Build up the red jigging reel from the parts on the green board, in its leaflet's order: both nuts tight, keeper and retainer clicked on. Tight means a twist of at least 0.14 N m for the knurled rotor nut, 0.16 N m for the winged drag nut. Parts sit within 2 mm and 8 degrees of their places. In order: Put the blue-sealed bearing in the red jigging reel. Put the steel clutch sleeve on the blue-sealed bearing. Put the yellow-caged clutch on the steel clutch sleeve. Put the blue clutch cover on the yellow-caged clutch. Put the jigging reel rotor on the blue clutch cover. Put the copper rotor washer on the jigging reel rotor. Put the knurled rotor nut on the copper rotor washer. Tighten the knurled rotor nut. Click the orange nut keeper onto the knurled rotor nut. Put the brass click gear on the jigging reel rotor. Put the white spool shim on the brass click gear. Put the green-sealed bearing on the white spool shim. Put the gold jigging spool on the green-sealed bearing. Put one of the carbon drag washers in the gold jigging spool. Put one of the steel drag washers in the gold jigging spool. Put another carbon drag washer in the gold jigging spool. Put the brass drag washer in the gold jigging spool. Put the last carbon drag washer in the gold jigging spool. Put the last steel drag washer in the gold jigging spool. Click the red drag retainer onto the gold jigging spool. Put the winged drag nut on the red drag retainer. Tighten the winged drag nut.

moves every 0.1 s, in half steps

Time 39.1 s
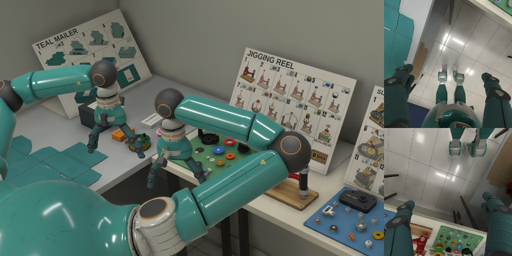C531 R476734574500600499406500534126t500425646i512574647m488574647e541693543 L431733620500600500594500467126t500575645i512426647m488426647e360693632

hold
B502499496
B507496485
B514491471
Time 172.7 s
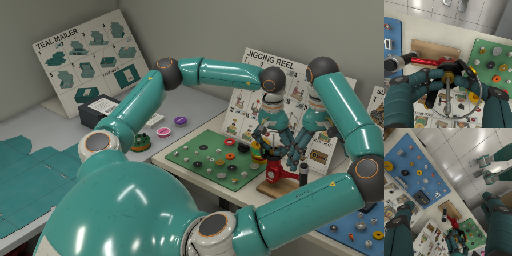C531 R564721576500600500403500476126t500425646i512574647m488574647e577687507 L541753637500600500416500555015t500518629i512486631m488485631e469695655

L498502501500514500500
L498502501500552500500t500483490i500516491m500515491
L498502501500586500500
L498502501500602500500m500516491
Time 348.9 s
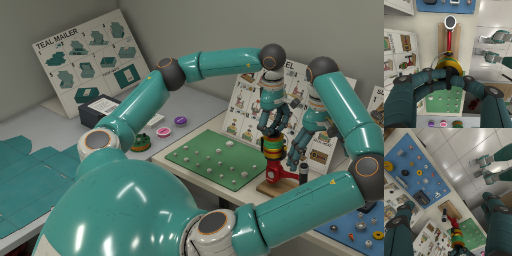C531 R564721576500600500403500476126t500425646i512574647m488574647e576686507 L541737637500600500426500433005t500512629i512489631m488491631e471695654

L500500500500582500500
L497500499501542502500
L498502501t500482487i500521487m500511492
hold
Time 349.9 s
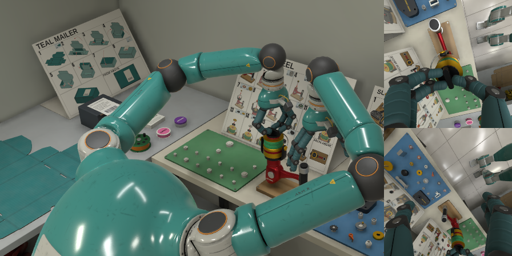C531 R564721577500600500403500476126t500425646i512574647m488574647e576686507 L541736637500600500410500456011t500516631i512483633m488491631e471696654

Lt500507499i500493499m500489500
Lt500513500i500487499m500482500
Lt500513499i500488498m500483500
Li500493499
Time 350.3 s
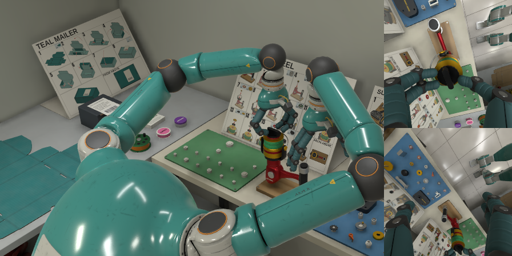C531 R564721576500600500403500476126t500425646i512574647m488574647e576686507 L541737637500600500410500457037t500528630i512472632m488476631e471697655

Li500498499
L500490500t500501500
L500472500e502478493
L495450498e494456490
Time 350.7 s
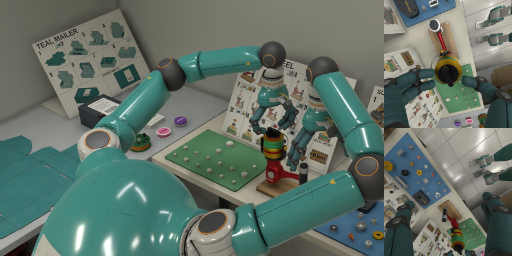C531 R564721577500600500403500476126t500425646i512574647m488574647e576686507 L541735637500600500410500457044t500532629i512470631m488471631e471695654

L484432498e487448490
L462430495e467444498
L437440492e448448509
L417452489e427452517
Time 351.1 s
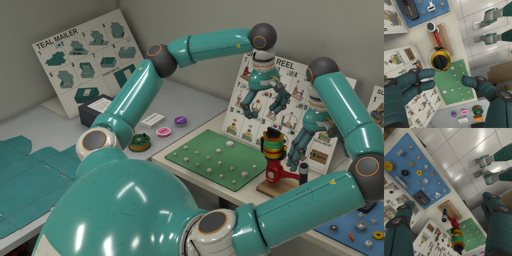C531 R564721576500600500403500476126t500425646i512574647m488574647e576686507 L533720635500600500410500457044t500531630i512470631m488470631e464683654

L406464489e418462521
L408470489
L416472488
L432478490
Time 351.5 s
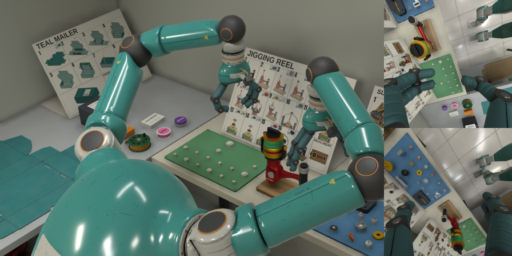C531 R564721576500600500403500476126t500425646i512574647m488574647e576686507 L513712632501600500410501457044t500531630i512470631m488470631e447677658

L450484493
L469490497
hold
hold
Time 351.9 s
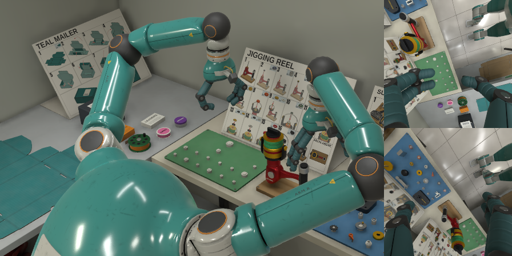C531 R564721576500600500403500476126t500425646i512574647m488574647e576686507 L506710632501600500410501457044t500531630i512470631m488470631e441677659

hold
L500500500
hold
hold
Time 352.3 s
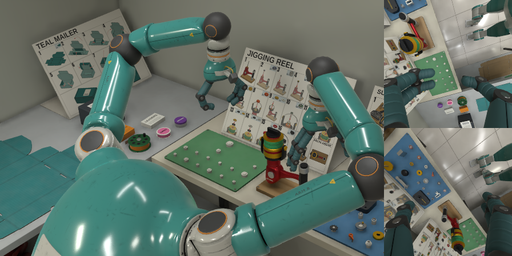C531 R564721576500600500403500476126t500425646i512574647m488574647e576686507 L506710632500600500410500457044t500531630i512470631m488470631e441677659

hold
hold
hold
hold
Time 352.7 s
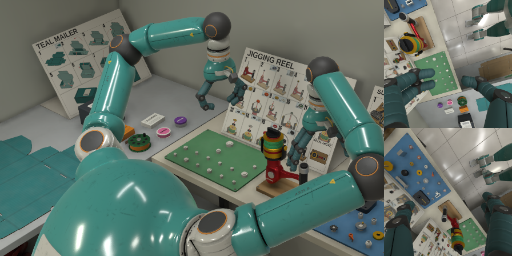C531 R564721576500600500403500476126t500425646i512574647m488574647e576686507 L506710632500600500410500457044t500531630i512470631m488470631e441677659

done
